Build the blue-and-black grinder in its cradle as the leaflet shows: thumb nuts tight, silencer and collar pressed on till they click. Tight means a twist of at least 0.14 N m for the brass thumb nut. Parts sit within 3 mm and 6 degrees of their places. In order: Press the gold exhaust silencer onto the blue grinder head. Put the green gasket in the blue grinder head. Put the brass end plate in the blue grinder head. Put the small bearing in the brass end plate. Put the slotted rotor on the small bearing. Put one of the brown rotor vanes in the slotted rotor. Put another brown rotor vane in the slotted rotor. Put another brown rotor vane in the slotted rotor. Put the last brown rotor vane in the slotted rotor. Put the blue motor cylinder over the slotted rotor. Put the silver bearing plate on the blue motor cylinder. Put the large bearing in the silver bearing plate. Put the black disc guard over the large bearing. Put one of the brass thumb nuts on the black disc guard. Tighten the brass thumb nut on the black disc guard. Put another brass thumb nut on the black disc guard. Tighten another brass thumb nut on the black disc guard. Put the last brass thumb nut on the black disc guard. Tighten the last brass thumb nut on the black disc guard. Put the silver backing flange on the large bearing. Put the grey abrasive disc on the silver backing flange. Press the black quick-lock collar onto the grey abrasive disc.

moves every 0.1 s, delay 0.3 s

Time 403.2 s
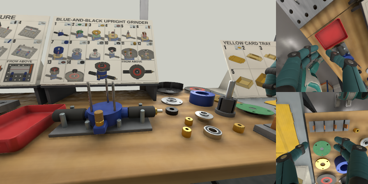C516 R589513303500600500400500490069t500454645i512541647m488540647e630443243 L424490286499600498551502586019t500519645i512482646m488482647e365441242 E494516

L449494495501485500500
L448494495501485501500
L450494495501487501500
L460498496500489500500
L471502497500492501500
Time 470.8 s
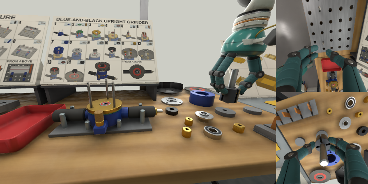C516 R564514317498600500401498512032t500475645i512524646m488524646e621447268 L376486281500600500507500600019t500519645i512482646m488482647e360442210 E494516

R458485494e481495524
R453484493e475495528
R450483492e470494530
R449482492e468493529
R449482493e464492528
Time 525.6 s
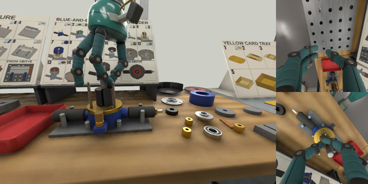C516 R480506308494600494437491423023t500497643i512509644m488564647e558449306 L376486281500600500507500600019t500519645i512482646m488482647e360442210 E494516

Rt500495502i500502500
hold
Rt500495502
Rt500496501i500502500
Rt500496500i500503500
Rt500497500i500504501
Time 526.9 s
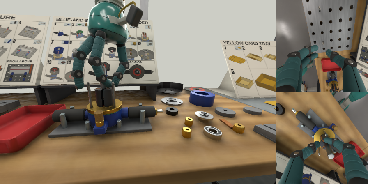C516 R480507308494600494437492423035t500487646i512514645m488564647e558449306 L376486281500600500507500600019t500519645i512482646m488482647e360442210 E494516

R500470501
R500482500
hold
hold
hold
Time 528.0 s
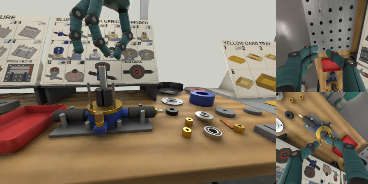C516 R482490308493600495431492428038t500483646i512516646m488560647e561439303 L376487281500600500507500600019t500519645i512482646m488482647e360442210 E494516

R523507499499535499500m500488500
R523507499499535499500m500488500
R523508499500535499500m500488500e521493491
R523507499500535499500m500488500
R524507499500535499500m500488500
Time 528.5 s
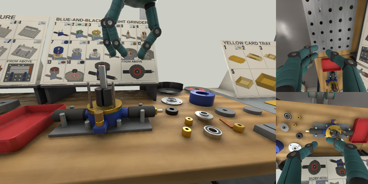C516 R495491307492600500401492487033t500480646i512519646m488541647e573436300 L376486281500600500507500600019t500519645i512482646m488482647e360442210 E494516

R523507499500535500500m500492500
R523507499500535500500t500504498i500497499m500500499
R523507499499535499500t500500499i500500501m500497500e517496490
R523507500499535499500i500500501m500496500e516496490
R523507499500535499500t500498501i500501501e517498490
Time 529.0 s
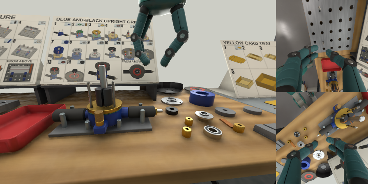C516 R508495307494600505414493551025t500480646i512519646m488524647e585434295 L376486281500600500507500600019t500519645i512482646m488482647e360442210 E494516

R523507499500535500500m500496500e516500490
R523507499500535500500e516499489
R523507500499535500500
R523507500499535500500
R523507499499535499500
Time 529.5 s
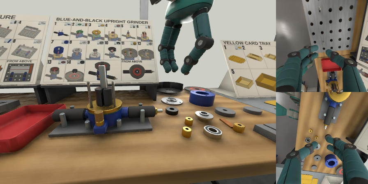C516 R521499306498600506464493593023t500480645i512519647m488520647e594433289 L376486281500600500507500600019t500519645i512482646m488482647e360442210 E494516

R523507499500535499500
R523507500500535500500
R523507500500535500500e515501487
R523507499500535500500e514500486
R523507499500535500500
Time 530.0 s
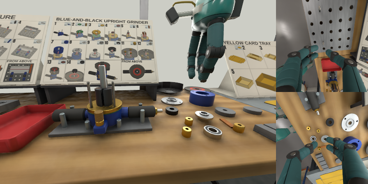C516 R533503305502600505530495595022t500480646i512519647m488519646e603434283 L376486281500600500507500600019t500519645i512482646m488482647e360442210 E494516

R523509499500535500500
R523512500500535500500
R522518500500534500500
R520524499500531500500
R514527499500521500500
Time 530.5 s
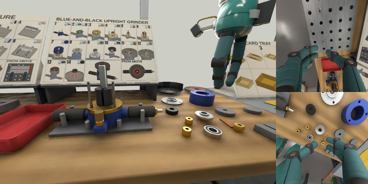C516 R546507305504600503582495556022t500480646i512519647m488519646e612436275 L376486281500600500507500600019t500519645i512482646m488482647e360442210 E494516

R507525500500510500500
R502516500500504500500
R500507500e499498501
hold
hold
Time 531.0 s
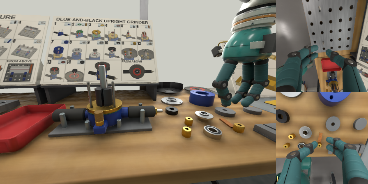C516 R555519305504600501599496514022t500480646i512519647m488519646e617441272 L376486281500600500507500600019t500519645i512482646m488482647e360442210 E494516

hold
R499510500500506500500
R498519501500511500500
R498519501500509500500
R499514501500505500500
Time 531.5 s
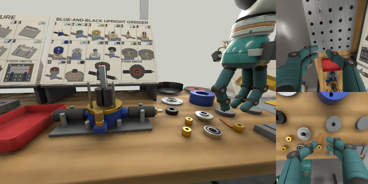C516 R555521305504600501599496513022t500480646i512519647m488519646e616441272 L376486281500600500507500600019t500519645i512482646m488482647e360442210 E494516

R499511500
R500509500
hold
R501503500
hold
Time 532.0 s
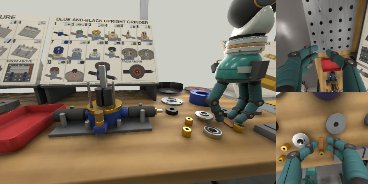C516 R555530305504600500600496500022t500480646i512519647m488519646e615443276 L376486281500600500507500600019t500519645i512482646m488482647e360442210 E494516

hold
Rt500504500i500494499m500495500
R502501500
Ri500494499
Rt500504500i500495500m500495500
Rt500504500i500495500m500495500
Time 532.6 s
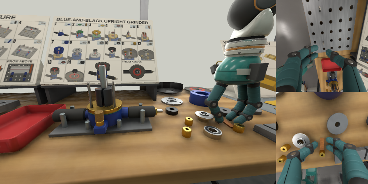C516 R554530305503600500600497500019t500481645i512517647m488517647e615444276 L376486281500600500507500600019t500519645i512482646m488482647e360442210 E494516

Rm500495500
Rt500504500i500495500m500495500
Rt500504500i500495500m500495500
Rt500502500i500495500m500495500
Ri500499499m500499499
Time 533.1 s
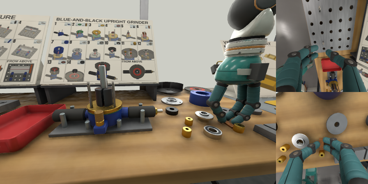C516 R555530305504600500600496500006t500487645i512510647m488510647e615444276 L376486281500600500507500600019t500519645i512482646m488482647e360442210 E494516

Rt500504498i500497498m500497498
Rt500505498i500497498m500497498
R500501500t500505498i500496499m500496499
R500500500i500496499
R500498500t500503499i500496499m500497499
R500495500
R500493500
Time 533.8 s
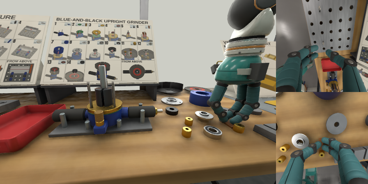C516 R555530305504600500600496500000t500490644i512507646m488507646e615444276 L376486281500600500507500600019t500519645i512482646m488482647e360442210 E494516

R500495500t500503499
R500498500
hold
hold
hold
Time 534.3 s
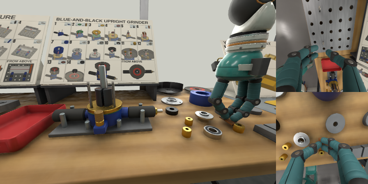C516 R555528305504600500600496500000t500491644i512505646m488505645e615443275 L376486281500600500507500600019t500519645i512482646m488482647e360442210 E494516

Re503509500
Re505516500
Re504516500
Re504517500
Re504518500
Re504517500
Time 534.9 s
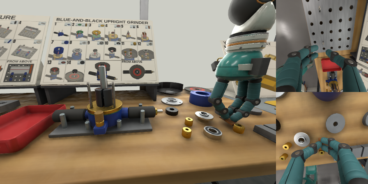C516 R555528305504600500600496500000t500491644i512505646m488505646e616447275 L376486281500600500507500600019t500519645i512482646m488482647e360442210 E494516

Re503517501
R499500501e503517500 Le500500499
Re502523501
Re504523499
Re501520500
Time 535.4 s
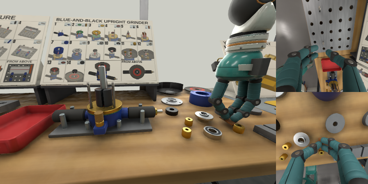C516 R555528305504600500600496500000t500491644i512505646m488505646e619455274 L376486281500600500507500600019t500519645i512482646m488482647e360442210 E494516

Re502520499
Re500523500
Re501525499
Re500526499
Re497528500
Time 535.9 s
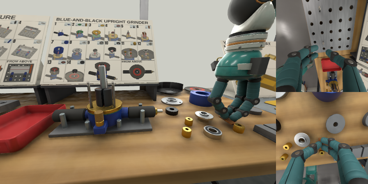C516 R555528305504600500600496500000t500491644i512505646m488505646e620466274 L376486281500600500507500600019t500519645i512482646m488482647e360442210 E494516

Re496530500
Re495532499
R500500501e493533499
R500500501501500500500e489534499
R501497501e491526500
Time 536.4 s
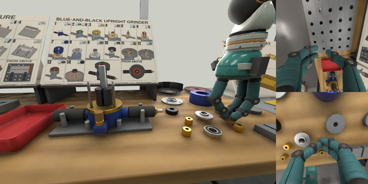C516 R555528305504600500600496500000t500491644i512505646m488505646e619481274 L376486281500600500507500600019t500519645i512482646m488482647e360442210 E494516

R502490501501499499500e499500502
R506486504504496500500e509479498
R514489508508492501500e520470486
R520495511510489502500e524470476
R522497513512487502500e524474470
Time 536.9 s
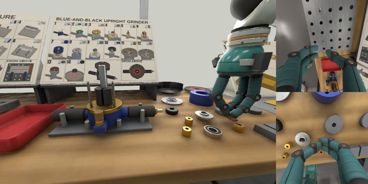C516 R555525306504600502600496501000t500491644i512505646m488505646e616493274 L376486281500600500507500600019t500519645i512482646m488482647e360442210 E494516

R522498513512487503500e522481466
R522499513512487504500e520486463
R523498514512487504500e518487462
R522499515513488504500e515487463
R521499517514489505500e512493464
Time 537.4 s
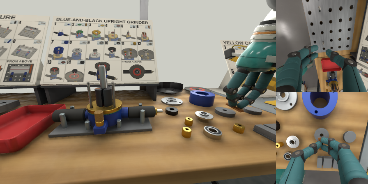C516 R566522312498598522597497522000t500491644i512505646m488505646e628479261 L376486281500600500507500600019t500519645i512482646m488482647e360442210 E494516

R519499519514490506500e509510467
R518500520514493507500e505526471
R517501521514495508500
R515501521514497507500
R512502522515499507500
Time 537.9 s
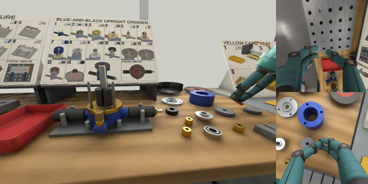C516 R576521321484590541591497541000t500491644i512505646m488505646e635476241 L376486281500600500507500600019t500519645i512482646m488482647e360442210 E494516

R509502522515501508500
R507503522514503508500
R505503523514504507500
R504503523515504507500
R504503523515504507500
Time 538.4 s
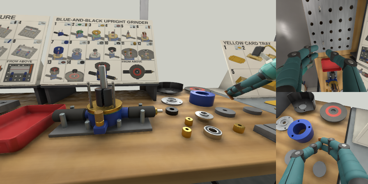C516 R584522334469570564590498544000t500492644i512505646m488505645e634493230 L376486281500600500507500600019t500519645i512482646m488482647e360442210 E494516

R504503523515504506500
R504503523514505506500
R503503521513504506500
R502503516511503504500
R502501509507502502500
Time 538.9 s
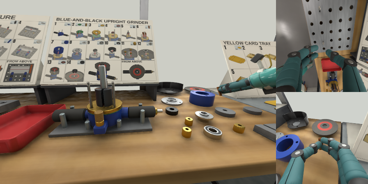C516 R587523348468546583593498537000t500492644i512505646m488505645e628509228 L376486281500600500507500600019t500519645i512482646m488482647e360442210 E494516

R501500504503501501500
hold
hold
hold
hold
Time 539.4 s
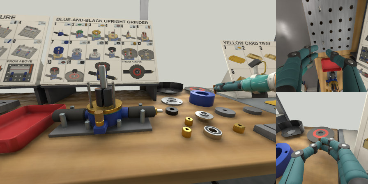C516 R588524354469533589594498533000t500491644i512505646m488505645e622517229 L376486281500600500507500600019t500519645i512482646m488482647e360442210 E494516

hold
R498503504
R497506509
R496508510500500499500
R496507509499500498500
R498506506
R498505504
hold
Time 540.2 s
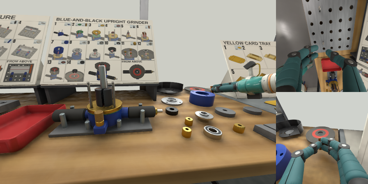C516 R587526357469533589594498533000t500491644i512505646m488505645e621519232 L376486281500600500507500600019t500519645i512482646m488482647e360442210 E494516

hold
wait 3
Rt500502499i500499499m500499499
Rt500498500i500503500m500503500
Rt500494501i500508501m500508501
Rt500492501i500510501m500510501
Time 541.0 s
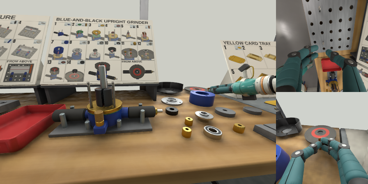C516 R586528359470534589594497533000t500491644i512505646m488505645e620520234 L376486281500600500507500600019t500519645i512482646m488482647e360442210 E494516

Rt500494501m500508501
hold
hold
hold
hold
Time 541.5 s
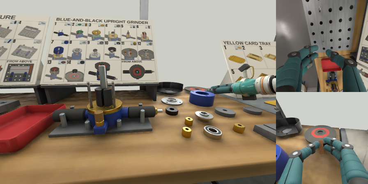C516 R586528359470534589594497533011t500485645i512513646m488513646e620520234 L376486281500600500507500600019t500519645i512482646m488482647e360442210 E494516

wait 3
R501500499
R501500498
R501499497
R502498495
R502497494
R502496493
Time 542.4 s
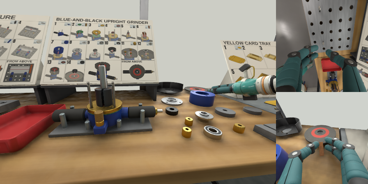C516 R586528358470534589594497533014t500484645i512515647m488515646e620519234 L376486281500600500507500600019t500519645i512482646m488482647e360442210 E494516

R502496494
R501497496
R500498498
hold
hold
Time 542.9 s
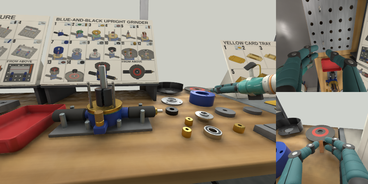C516 R587526355470534589594497533014t500484645i512515647m488515646e621518231 L376486281500600500507500600019t500519645i512482646m488482647e360442210 E494516

hold
R500500496496500498500
R500500492491501497500
R498501491491501497500
R496503492493500497500
R496505494
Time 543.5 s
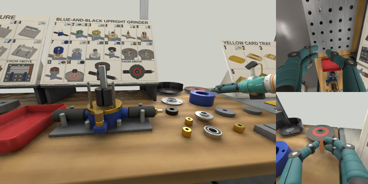C516 R587526354470536588594497533014t500484645i512515647m488515646e622518230 L376486281500600500507500600019t500519645i512482646m488482647e360442210 E494516

R496505496498500499500e502498499
R497504498
hold
R499501500
hold
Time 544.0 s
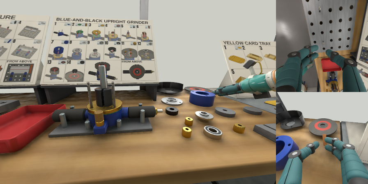C516 R586528350472547584594497533014t500484645i512515647m488515646e623515231 L376486281500600500507500600019t500519645i512482646m488482647e360442210 E494516

R500500500
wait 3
Ri500502499
Ri500503500
Ri500503500
Ri500504501
Ri500504500
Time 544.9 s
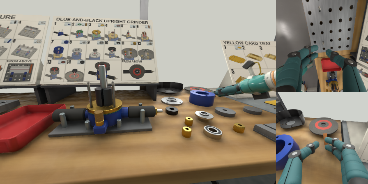C516 R585528350472547584594496533014t500484645i512515646m488515646e623515231 L376486281500600500507500600019t500519645i512482646m488482647e360442210 E494516

Ri500504500
Ri500504500
Ri500504500
Ri500505501
hold
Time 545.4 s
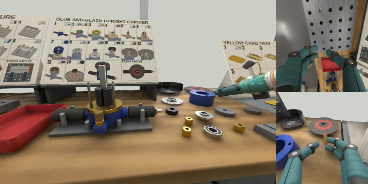C516 R585528350472547584594496533017t500484645i512521646m488515646e623515231 L376486281500600500507500600019t500519645i512482646m488482647e360442210 E494516

Ri500505500
Ri500504500
hold
Ri500506501
hold
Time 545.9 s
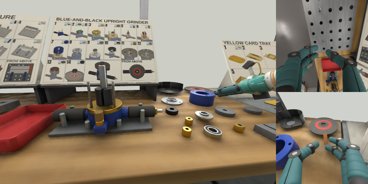C516 R585528350472547584594496533020t500484645i512527647m488515646e623515231 L376486281500600500507500600019t500519645i512482646m488482647e360442210 E494516

Ri500506501
Ri500506500
Ri500506500
Ri500506500
Ri500506500
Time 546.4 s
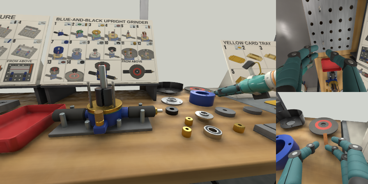C516 R585528350472547584594496533023t500484645i512533648m488515646e623515231 L376486281500600500507500600019t500519645i512482646m488482647e360442210 E494516

Ri500506500
Ri500506500
Ri500505500
Ri500505499
Ri500504499
